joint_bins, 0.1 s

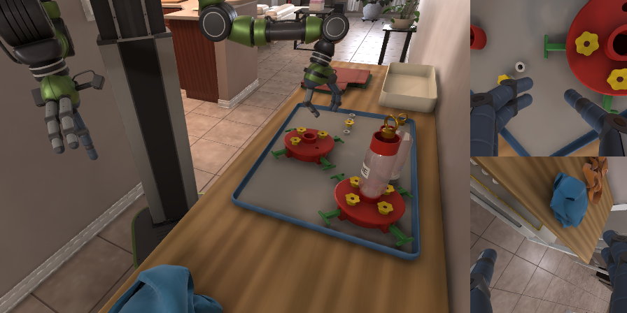R joints -8 -7 118 7 -111 8, 491 -149 229, 64 11 -76, 77 -4 64, 126, tips 0 -75 146, 12 74 147, -12 74 147. L joints 57 0 93 20 -112 29, 325 520 102, 18 22 -96, -8 -97 -24, 38, tips 0 28 146, 12 -27 147, -12 -27 147. Torso joints 838. Base. Camera 1016 -7 510, -78 25 -57, 33 94 -5

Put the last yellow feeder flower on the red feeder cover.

128 128 128 128 128 128 255 128 128 128 128 128 128 128 128 128 128 133 122 110 130 102 77 128 128 128 128 128 128 128 128 128 128 128 128 128
